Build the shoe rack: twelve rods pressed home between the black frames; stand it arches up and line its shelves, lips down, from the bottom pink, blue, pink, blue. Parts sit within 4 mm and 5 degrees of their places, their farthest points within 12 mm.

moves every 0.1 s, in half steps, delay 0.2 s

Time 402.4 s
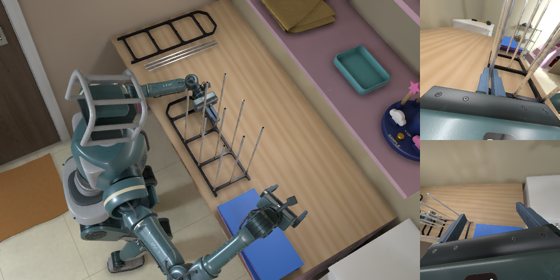C560 R584822382559557557570500429110e502840323 L536915508553516417415500447007e434913538

L498526500
L498524500
L498522500
L498512500
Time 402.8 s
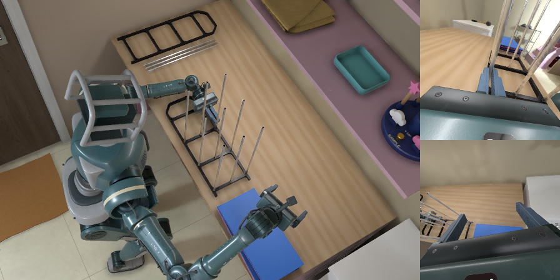C560 R584822381559557557570500429110e502840323 L536916508553515416415500447007e434913537

L498502500
L498498500505500503500
hold
hold
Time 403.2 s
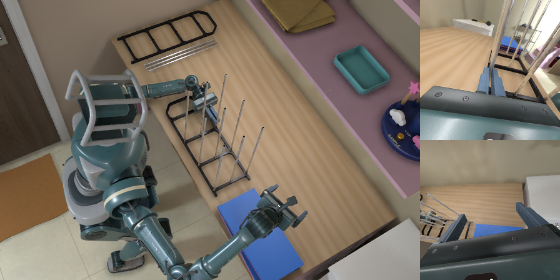C560 R584822382559557557570500429110e502840323 L536916508553516417415500447007e434913538

hold
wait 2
L500500500502500500510
L500500500502500500506
hold
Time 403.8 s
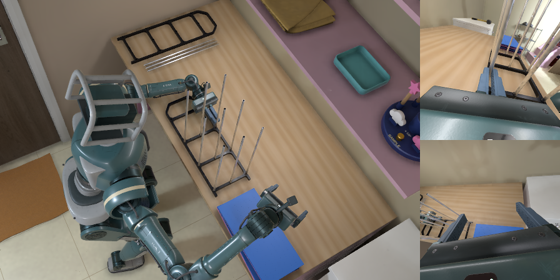C560 R584822382559557557570500429110e502840323 L535916508553517417415500447007e434913538

hold
L499500504
L496500509
L486500523
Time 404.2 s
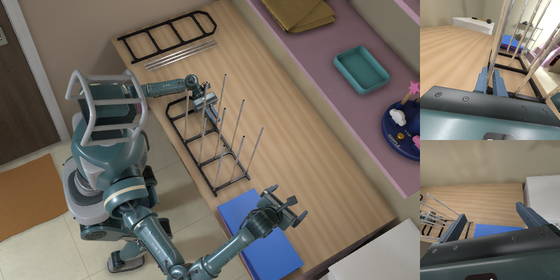C560 R584822382559557557570500429110e502840323 L535915508553518417415500447013e434913538

L475500541500498502500
L469496564501492511500
L471488583504484524500
L473480598510476535500e460456554
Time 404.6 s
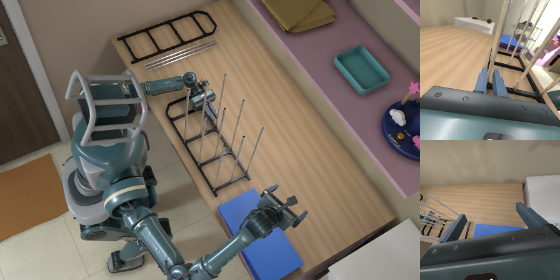C560 R584822382559557557570500429110e502840323 L532915514553518417416499446013e429911542

L472476611511468546500e460442560
L471476616512464550500
L466480617514462553500
L458488609514462553500
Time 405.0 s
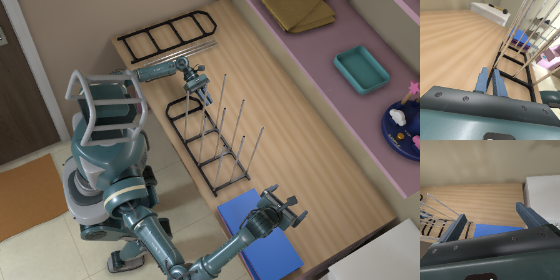C560 R584822382559557557570500429110e502840323 L526911536560540431431482430013e421899555

L450496599514462553500
L441508586514462553500
L433516578514462553500
L423526567514462553500
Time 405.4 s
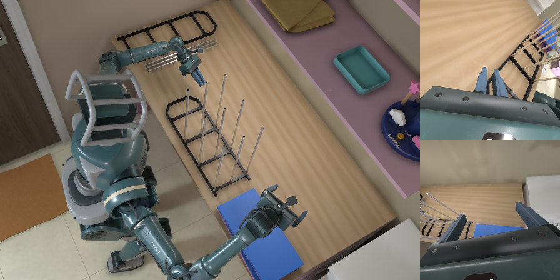C560 R584822382559557557570500429110e502840323 L517909558555569452463469412013e414883564

L417532560514462553500
L413538552513462555500
L409540549513462555500
L410538547512462552500
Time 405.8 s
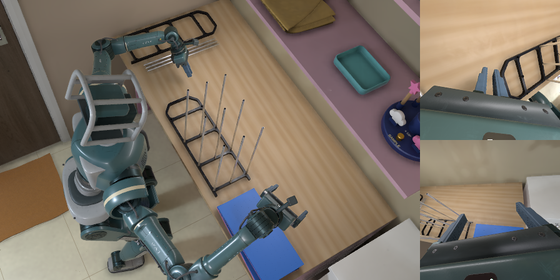C560 R584822382559557557570500429110e502840323 L500915572534590473501472404013e409871568

L411536544512464550500
L420532538511468546500
L434526533511472540500
L451518523507480529500
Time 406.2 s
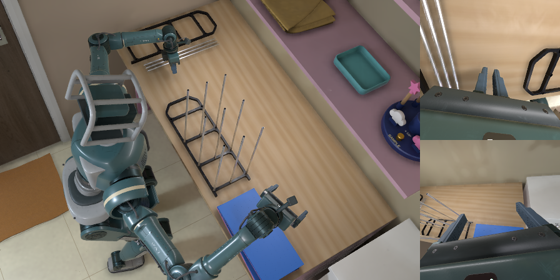C560 R584822382559557557570500429110e502840323 L481923581503599487535487407013e407867569

L467510515504488517500
L482506508501494511500
hold
hold
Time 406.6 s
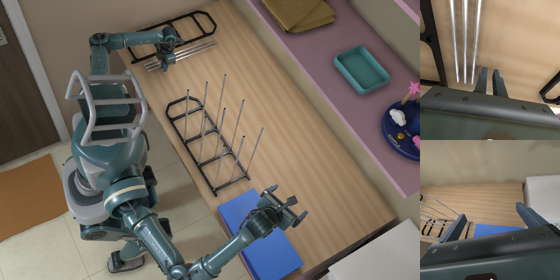C560 R584822382559557557570500429110e502840323 L472926586486599491548499412013e408868569

hold
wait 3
L496502507
L490504516
L483506529
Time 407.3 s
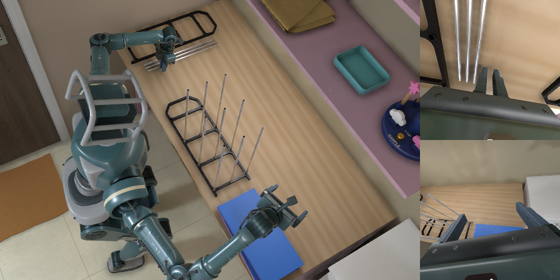C560 R584822382559557557570500429110e502840323 L472926586485598491548500412013e408868569

L479508534502500500500
L485514527
L493520513
L499522504
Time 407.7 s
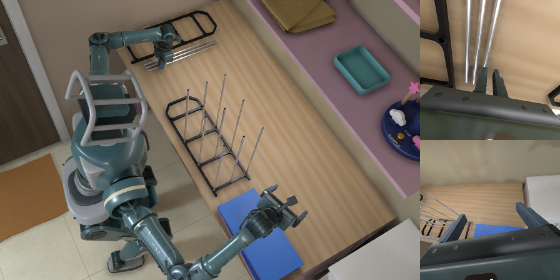C560 R584822382559557557570500429110e502840323 L469928591485598491548500412013e407867569

L500518500
L500510500
hold
hold
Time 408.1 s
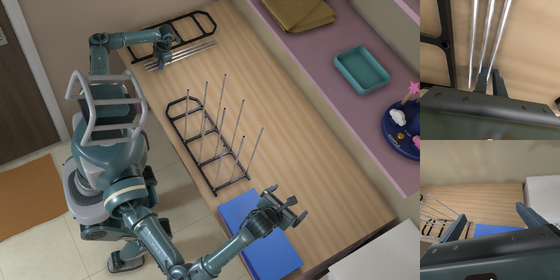C560 R584822382559557557570500429110e502840323 L468932593485598492548500412013e407868569

L500504500500500500487
hold
hold
hold
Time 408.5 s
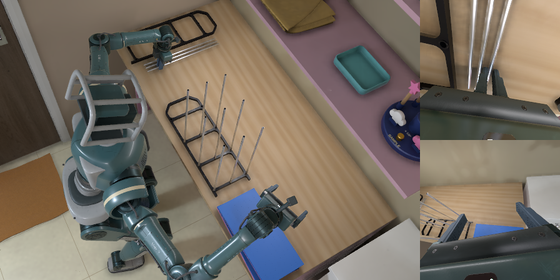C560 R584822381559557557570500429110e502840323 L468932593485598492548500412008e407868569

hold
L498498500
L500488500500500500500
L505470495499502496500
L516456487496508491500
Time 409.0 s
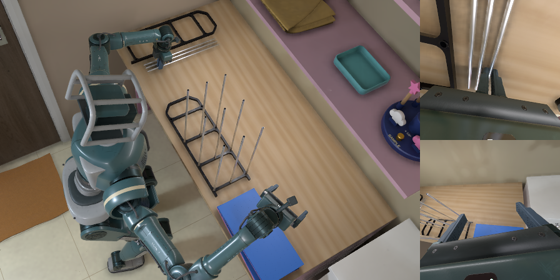C560 R584822382559557557570500429110e502840323 L468931593485598492548500412007e407867569

L534458471491518479500
L552466455487526468500e486490499
L566470442483534461500e488492499
L574468436480538456500e496494501
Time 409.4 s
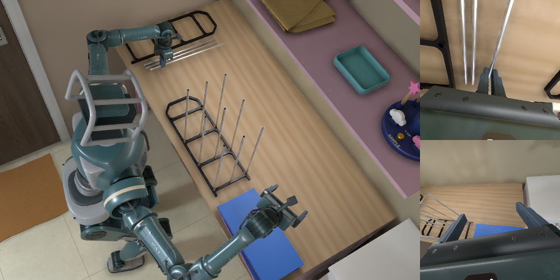C560 R584822382559557557570500429110e502840323 L473923589494599488540492409007e406864569

L578462435481540452500e498504500
L577462433481540452500e503520497
L575462432479540451500e512536495
L573462432479538453500e520548493
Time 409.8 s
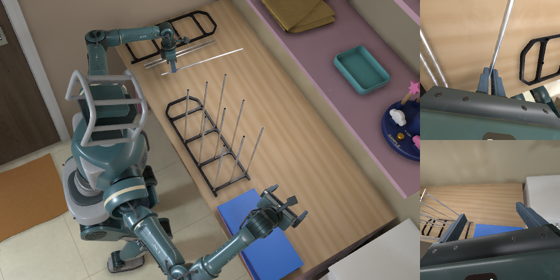C560 R584822382559557557570500429110e502840323 L488916575520594473507471404007e404864569

L565464432481538454500e523554489
L555466429481540452500
L535472428481540452500
L514478427481538454500
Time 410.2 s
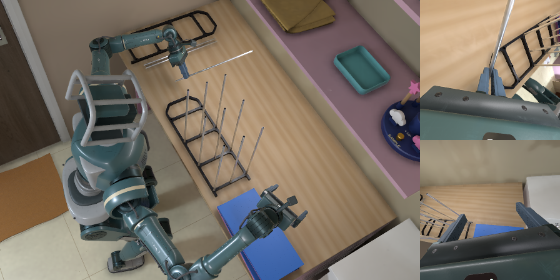C560 R584822382559557557570500429110e502840323 L503908559541575449464462415007e409876567

L489486427481540454500
L467494426481540454500
L441504423481540454500e456558460
L421510422481540454500
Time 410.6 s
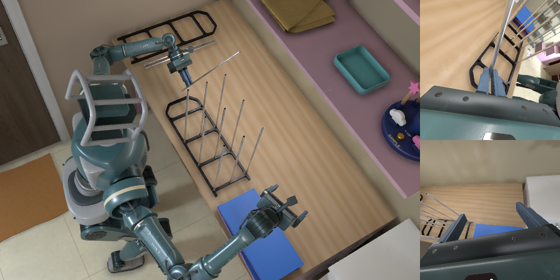C560 R584822382559557557570500429110e502840323 L502904543545551427430470436007e406885562

L413514429482538458500
L415514435483534463500
L427512447485530467500
L440512458490524475500
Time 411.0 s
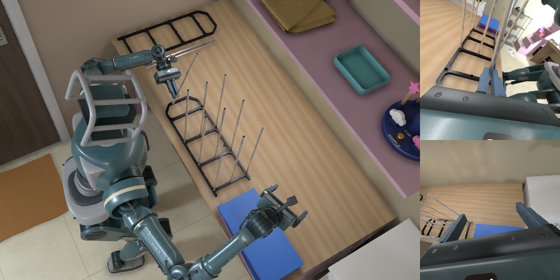C560 R584822382559557557570500429110e502840323 L487906530538530412411486457007e398894554

L460508471494516484500
L478504482496510491500
L490502491
hold
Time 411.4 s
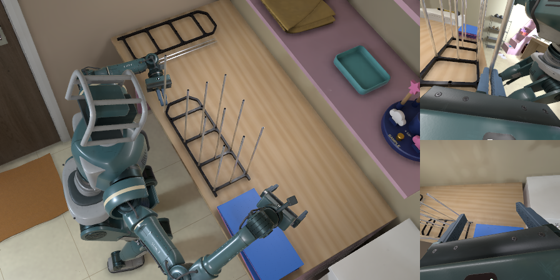C560 R584822382559557557570500429110e502840323 L476908522529518406404499471007e391900546

hold
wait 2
L510502494
L520504486
L536506478
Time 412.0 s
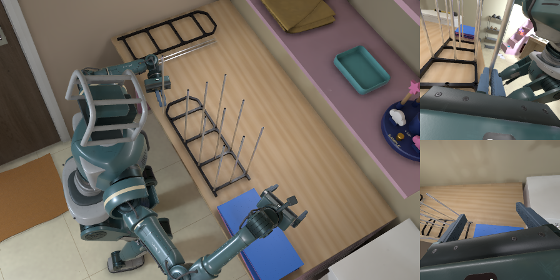C560 R584822382559557557570500429110e502840323 L475908522527518405404500472007e392901546

L544508474
L534514480
L517518490
L505522497
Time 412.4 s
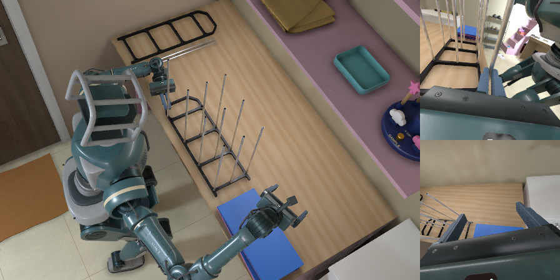C560 R584822382559557557570500429110e502840323 L483910517527517405404500473007e398904546

L502522500
L500518500
L500516500
hold
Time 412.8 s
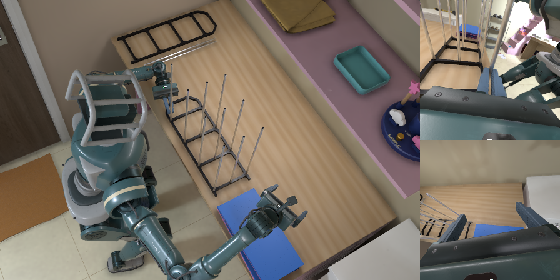C560 R584822382559557557570500429110e502840323 L484913516527517405404500472007e398905545

hold
L498508500
hold
hold
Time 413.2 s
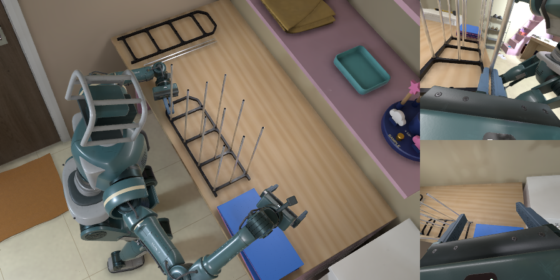C560 R584822382559557557570500429110e502840323 L484915516527517405404500472007e398905545

L500514500
L500522500
L498526500
L498528500
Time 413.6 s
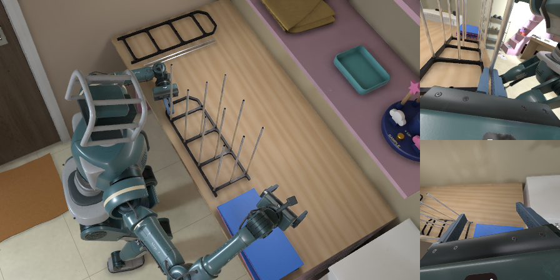C560 R584822381559557557570500429110e502840323 L484915516527516405404500472007e399905545

hold
L498522500
L498508500
L498498500
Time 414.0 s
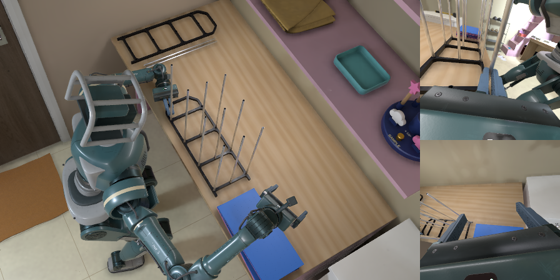C560 R584822381559557557570500429110e502840323 L484916516528514405404500472007e399906544

L498496500
hold
L500498500
hold
